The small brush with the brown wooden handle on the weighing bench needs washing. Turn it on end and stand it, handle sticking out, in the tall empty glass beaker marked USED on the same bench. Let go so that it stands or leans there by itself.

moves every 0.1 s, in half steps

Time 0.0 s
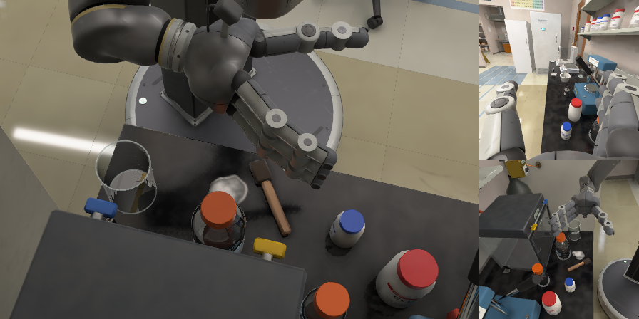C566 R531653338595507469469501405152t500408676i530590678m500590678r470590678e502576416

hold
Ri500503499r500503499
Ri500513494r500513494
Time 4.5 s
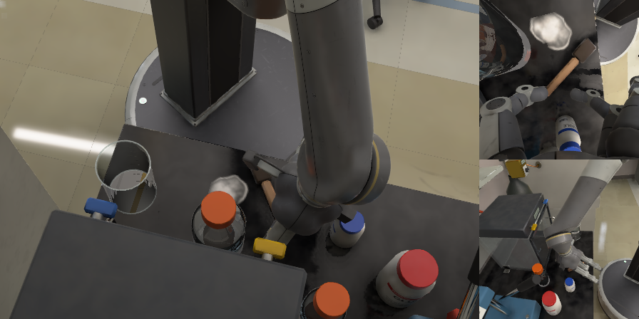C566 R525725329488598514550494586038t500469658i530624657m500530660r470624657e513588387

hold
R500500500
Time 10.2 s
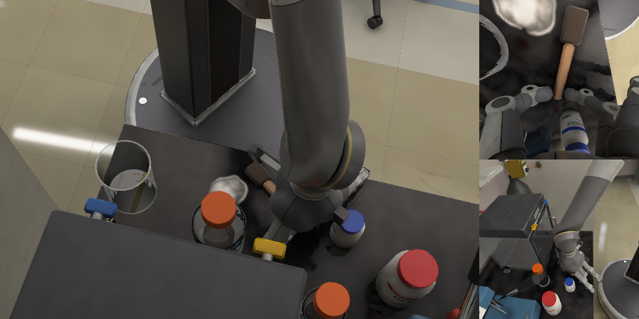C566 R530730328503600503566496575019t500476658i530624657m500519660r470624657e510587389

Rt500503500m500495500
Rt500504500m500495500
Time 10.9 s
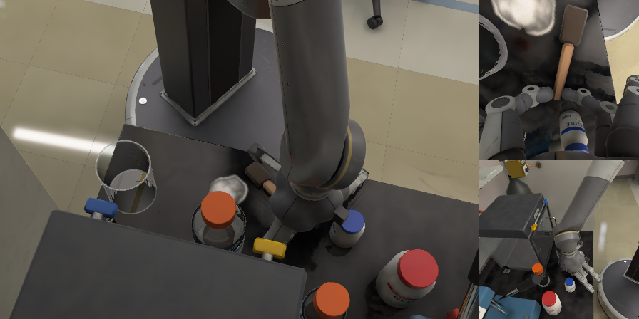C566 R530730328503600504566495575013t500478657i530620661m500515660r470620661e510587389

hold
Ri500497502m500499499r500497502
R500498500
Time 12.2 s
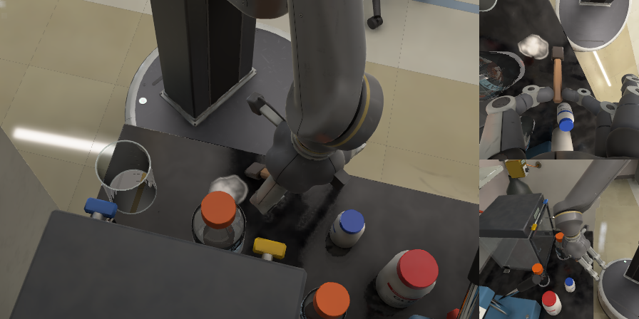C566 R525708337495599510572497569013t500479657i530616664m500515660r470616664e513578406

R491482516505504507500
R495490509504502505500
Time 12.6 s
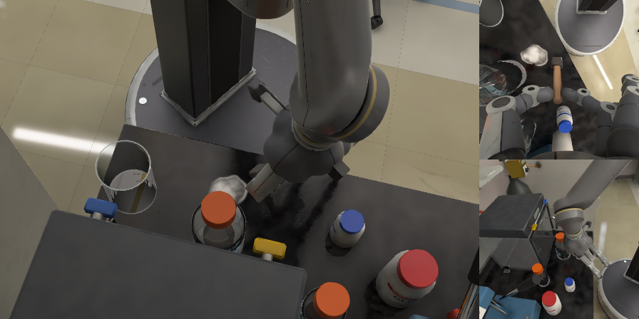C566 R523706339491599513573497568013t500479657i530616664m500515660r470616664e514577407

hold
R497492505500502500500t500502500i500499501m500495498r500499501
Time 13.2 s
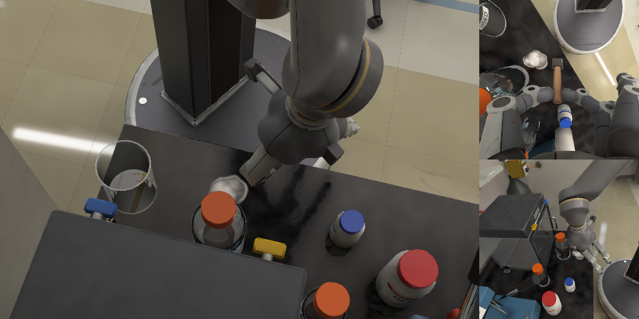C566 R521699343493599510577499564011t500479657i530608669m500513660r470608669e515574417

R459430525487520495500i500492505r500492505
R443426516487520495500i500492505r500492505
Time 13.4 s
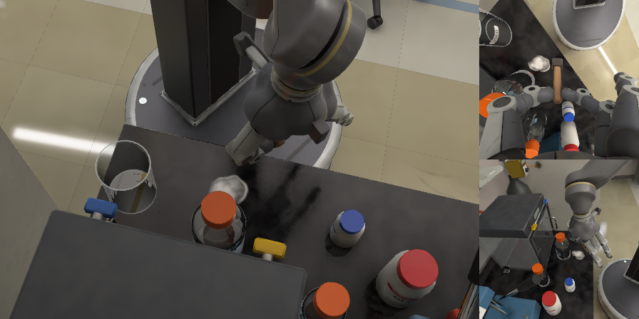C566 R516691345496600504582501557011t500480657i530605672m500513660r470605672e516572427

R433430506487522495500
R426436493485522494500
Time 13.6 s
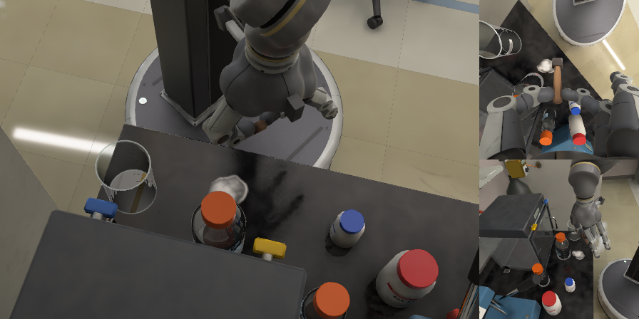C566 R509683346498600499586502550011t500480657i530600674m500513660r470600674e517571435

R423440490486522492500
R421444486486520492500
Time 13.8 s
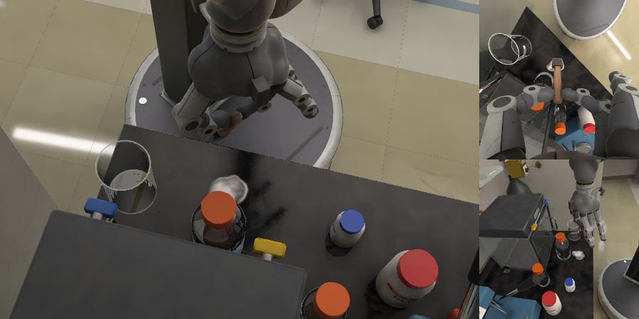C566 R501676345501600493590502543011t500480658i530599675m500513660r470599675e518571439

R417448481485520494500
R412454481486522492500
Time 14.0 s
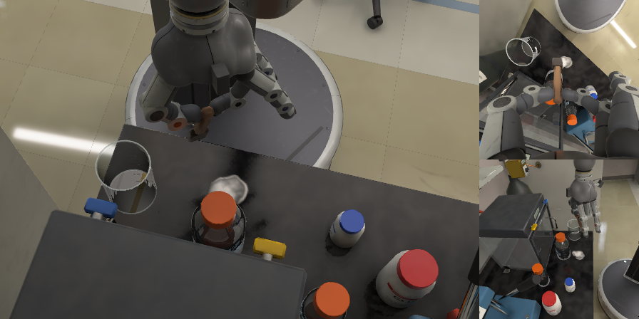C566 R492671343503599487593502536011t500480658i530599675m500513660r470599675e518571441

R410462480484522491500
R409480482483522490500
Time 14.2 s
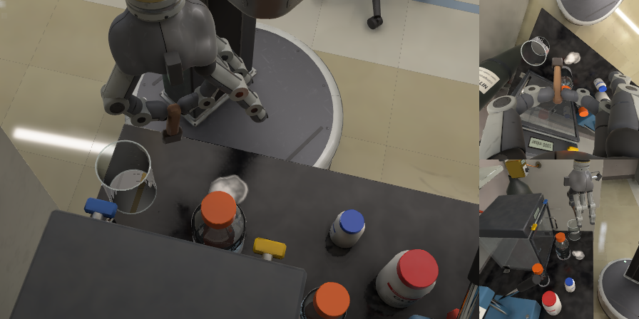C566 R482666340505598481596500527011t500480658i530599675m500513660r470599675e516571440

R415496485484524491500
R428510490486520492500
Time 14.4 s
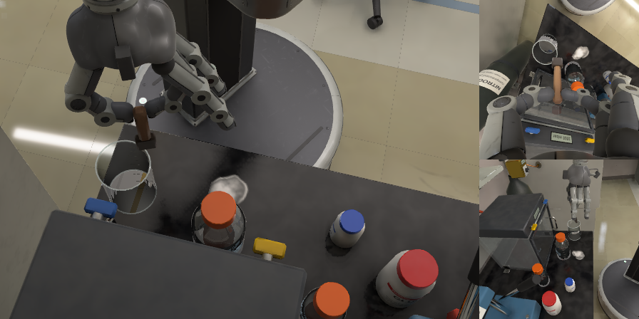C566 R472665338507597475598497519011t500480658i530599675m500513660r470599675e514571438

R444518494487516495500
R461518497490512497500
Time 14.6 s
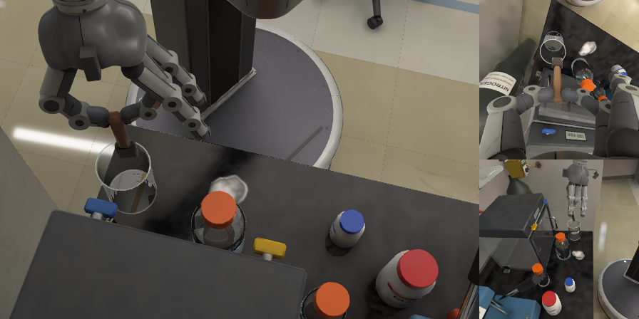C566 R466667337508595470599495513011t500480658i530599675m500513660r470599675e513571436

R478512499494508499500
R488508500
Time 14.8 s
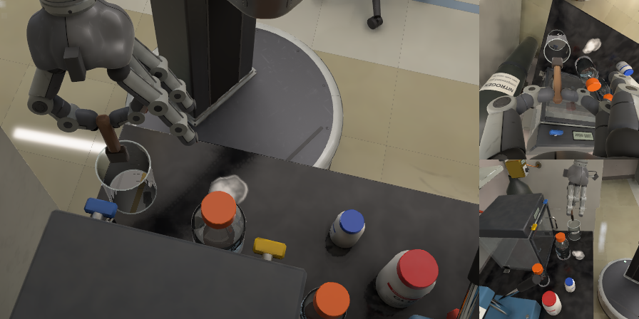C566 R463669337508594468599495510011t500480658i530599675m500513660r470599675e512571435

hold
hold
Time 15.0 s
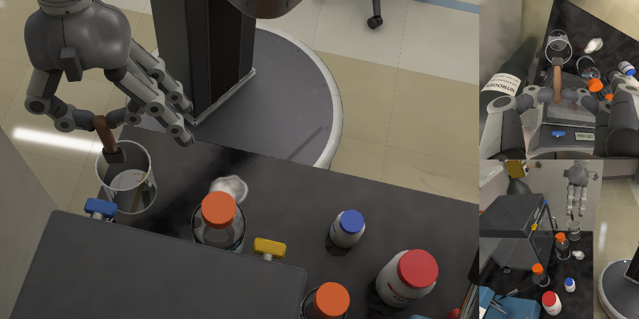C566 R462669337508594467599495509011t500480658i530599675m500513660r470599675e512571435

hold
hold
R502510501
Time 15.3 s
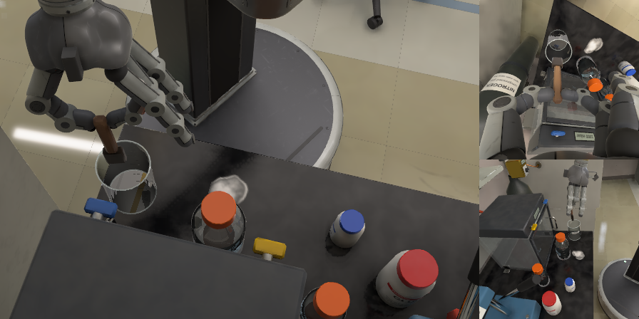C566 R462669337508594467599495509011t500480658i530599675m500513660r470599675e512571435

R501522503498500499500
R500540504
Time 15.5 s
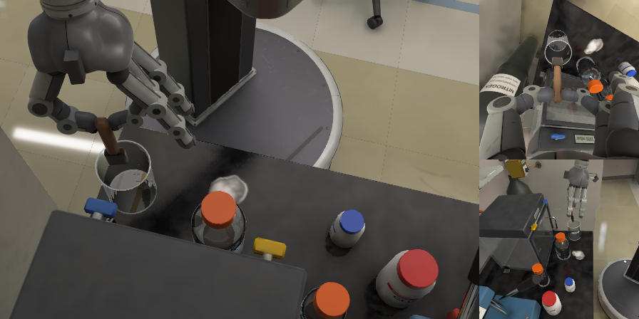C566 R463671337508594467599495509011t500480658i530599675m500513660r470599675e512571435

R501556507
R502572505
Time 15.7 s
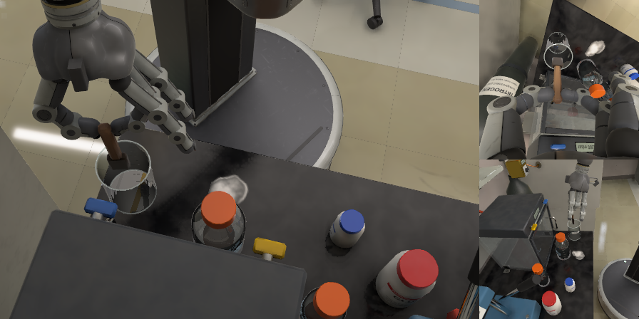C566 R463678338508594467599495509011t500480658i530599675m500513660r470599675e511571433

R502580505
R501578503
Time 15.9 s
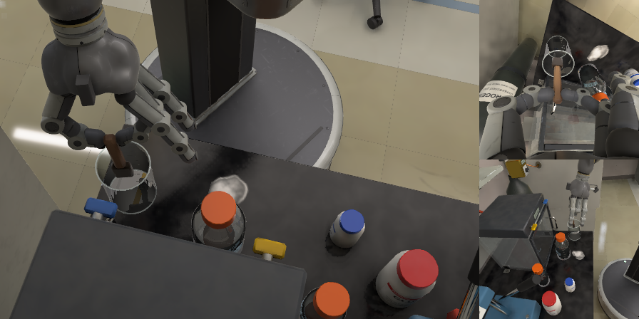C566 R463687339508594467599495510011t500480658i530599675m500513660r470599675e509572430

R499568502
R499552502
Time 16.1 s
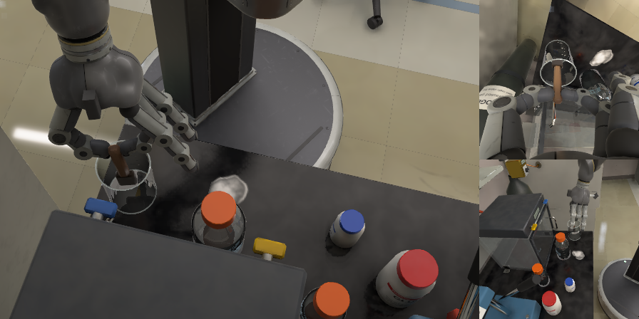C566 R463695339508594467599495510011t500480658i530599675m500513660r470599675e506573426

R499538502
R500526500
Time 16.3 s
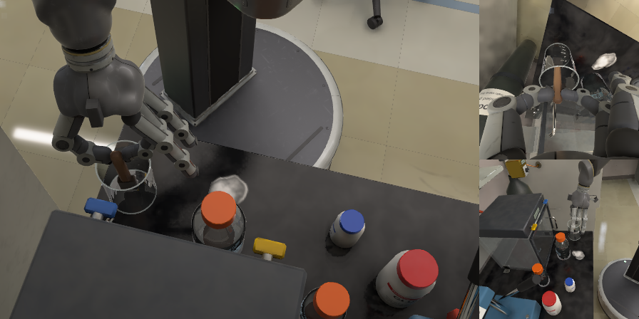C566 R463699339508594467599495509011t500480658i530599675m500513660r470599675e505573423

R502518501
R502510501
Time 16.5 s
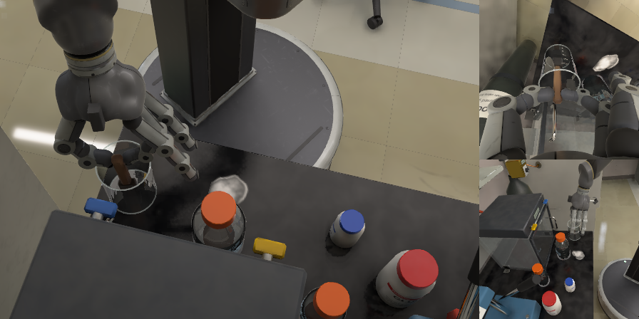C566 R463701339508594467599495509011t500480658i530599675m500513660r470599675e504574422

hold
R500500500
hold
Rt500504498m500494497
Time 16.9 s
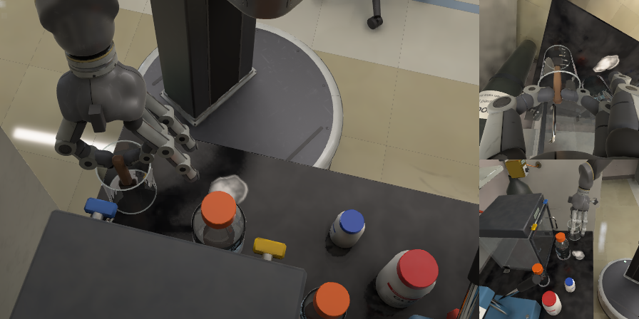C566 R463702339508594467599495509011t500480657i530599675m500513660r470599675e504574422

Rt500501499m500498499
Rt500499500m500501500
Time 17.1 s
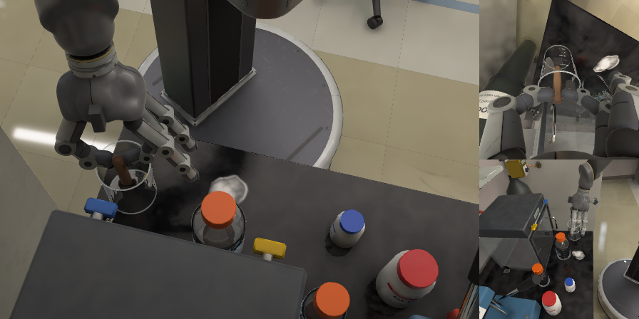C566 R463702339508594467599495509011t500479658i530599675m500514660r470599675e504574422

Rt500498500m500502500
Rt500497500m500503500
Rt500495500m500504500
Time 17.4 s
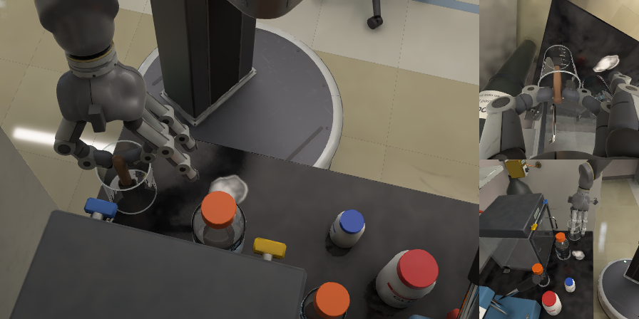C566 R463702339508594467599495509015t500478658i530599675m500516660r470599675e504574422

Rt500489500i500512492m500513500r500512492
Ri500519488m500513500r500519488
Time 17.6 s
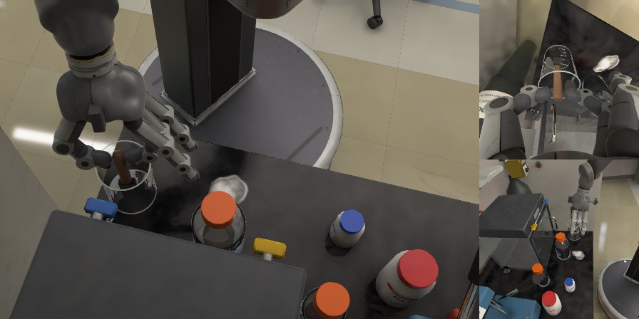C566 R463702339508594467599495509020t500475658i530599675m500518660r470599675e504574422

Rt500493501i500520487r500519487
Ri500514490r500514490
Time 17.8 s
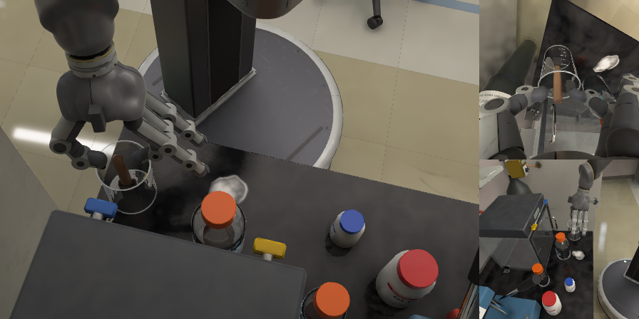C566 R463702339508594467599495509037t500468658i530617664m500529660r470617664e504574422

Rt500499500
Ri500504496
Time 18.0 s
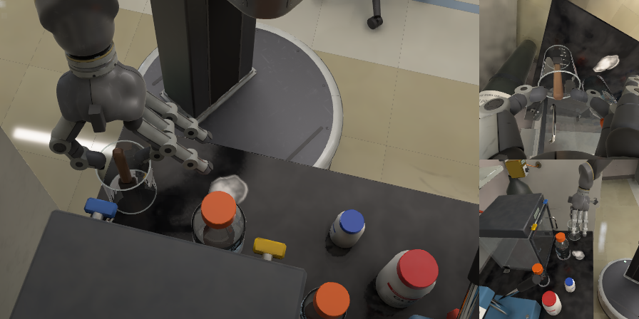C566 R463702339508594467599495509040t500467658i530621661m500530660r470619662e504574422

Ri500503497r500505496
Rr500505496
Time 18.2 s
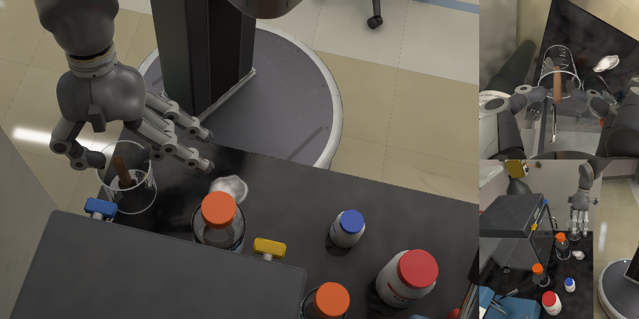C566 R463702339508594467599495509040t500467658i530623658m500530660r470621660e504574422

R500498500r500503497
R500488500
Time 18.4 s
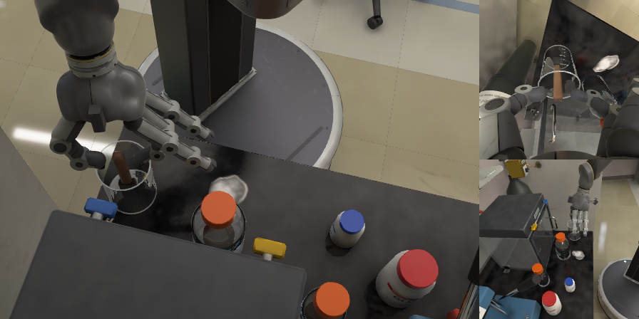C566 R463702339508594467599495509040t500467658i530624657m500530660r470624658e504574422

R500476500r500502498
R500458500
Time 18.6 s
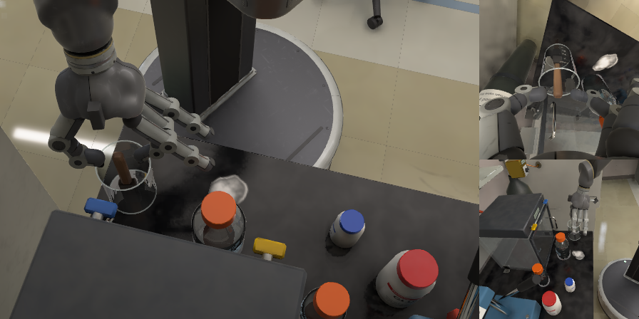C566 R463699339508594466599495509040t500467658i530624657m500530660r470622660e505573424

R499442502
R498424503
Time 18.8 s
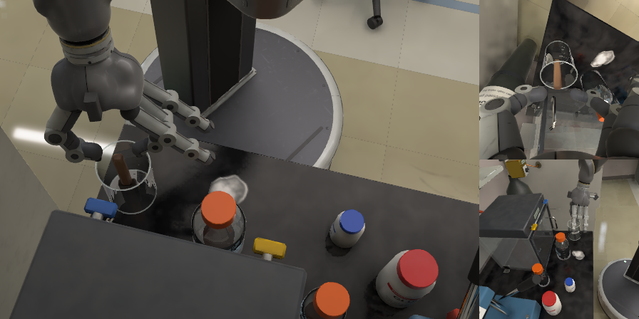C566 R463693339508594466599495510040t500467658i530624657m500530660r470623659e507572427

R498414508
R498420508
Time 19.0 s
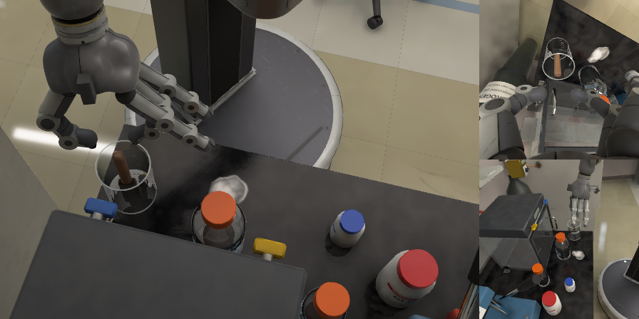C566 R462683340508594466599495509040t500467658i530624657m500530660r470623659e510572432

R499434506
R498454503
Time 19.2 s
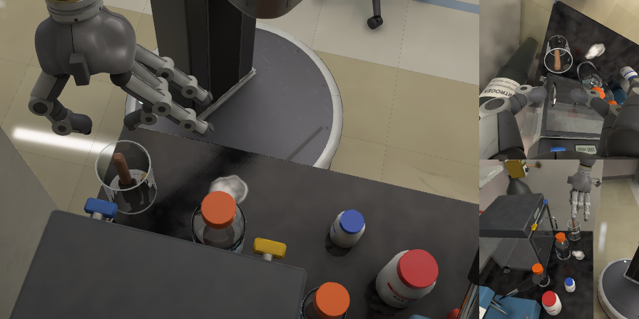C566 R462676341508594466599495509040t500467658i530624657m500530660r470623659e512571436

R500470504
R501486503
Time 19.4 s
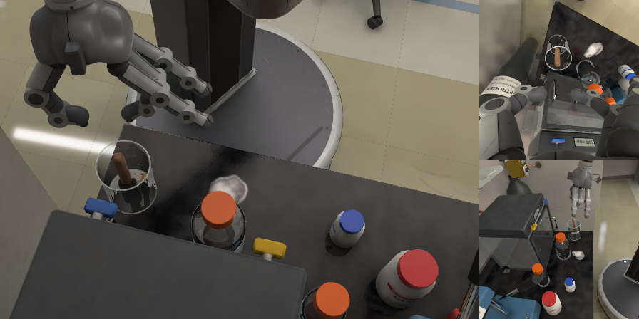C566 R462672341508594466599495509040t500467658i530624657m500530660r470623659e513571437

R500496500
hold
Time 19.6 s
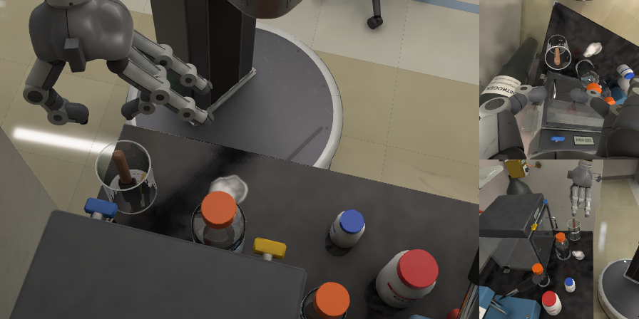C566 R462672341508594467599495509040t500467658i530624657m500530660r470623659e513571437

hold
hold
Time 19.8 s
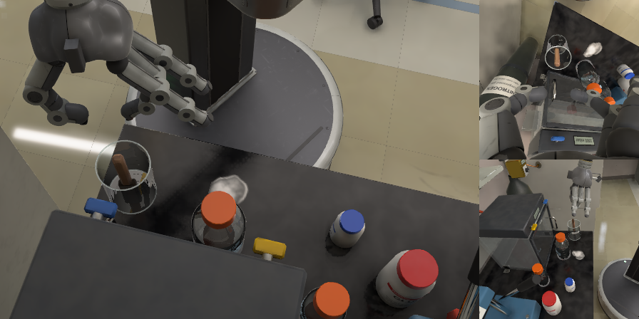C566 R462672341508594467599495509040t500467658i530624657m500530660r470623659e513571437

hold
hold
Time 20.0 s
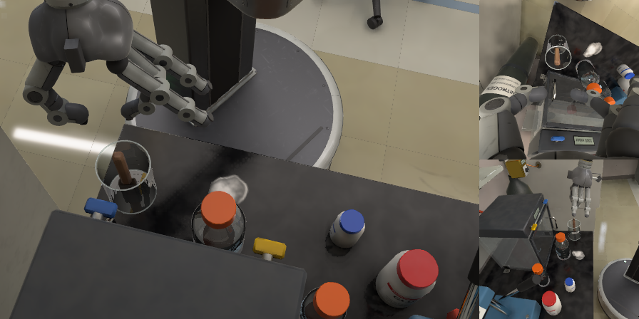C566 R462672341508594467599495509040t500467658i530624657m500530660r470623659e513571437

hold
hold
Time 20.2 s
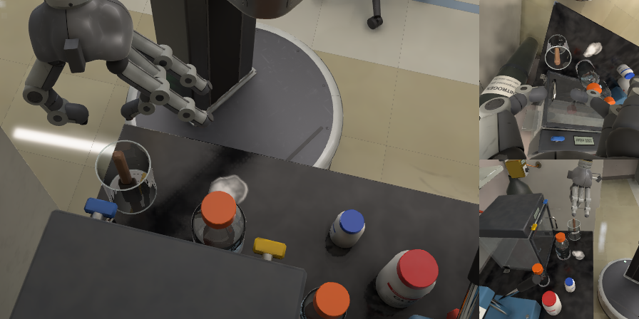C566 R462672341508594467599495509040t500467658i530624657m500530660r470623659e513571437

hold
hold
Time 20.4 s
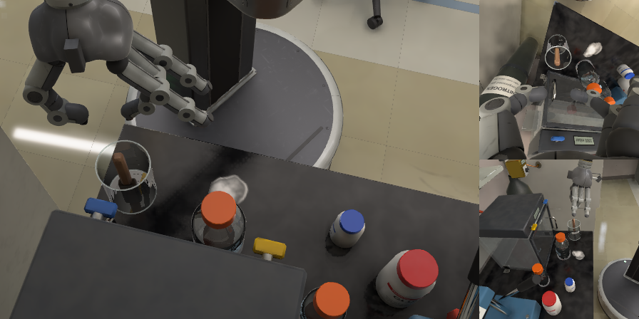C566 R462672341508594467599495509040t500467658i530624657m500530660r470623659e513571437

hold
hold
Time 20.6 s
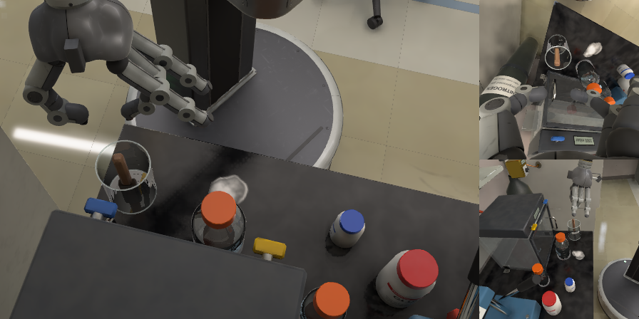C566 R462672341508594467599495509040t500467658i530624657m500530660r470623659e513571437

hold
hold
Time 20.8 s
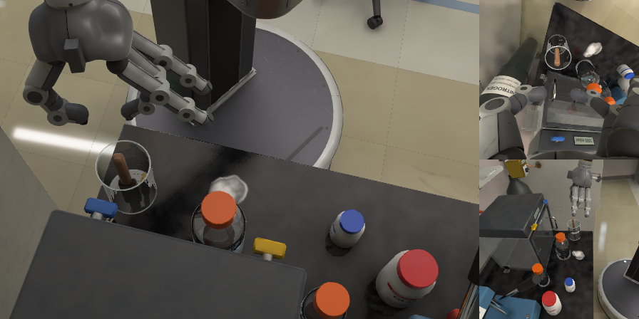C566 R462672341508594467599495509040t500467658i530624657m500530660r470623659e513571437

hold
hold
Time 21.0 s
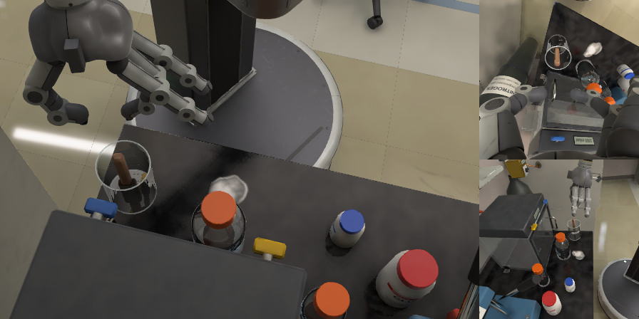C566 R462672341508594467599495509040t500467658i530624657m500530660r470623659e513571437

done
